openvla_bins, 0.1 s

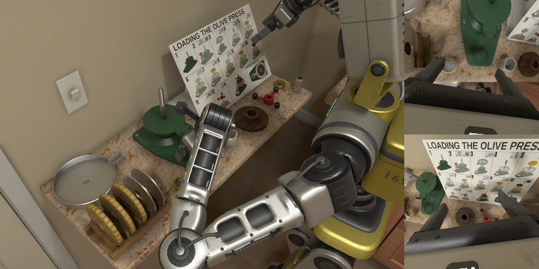R 187 -330 1057, -58 36 73, 40 -66 64, 110. L -17 30 924, -23 30 92, 76 -53 37, 110. Base. Camera 827, -1 -70 -71

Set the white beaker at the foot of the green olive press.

128 128 128 128 128 128 255 138 119 139 130 133 140 255 128 128 128
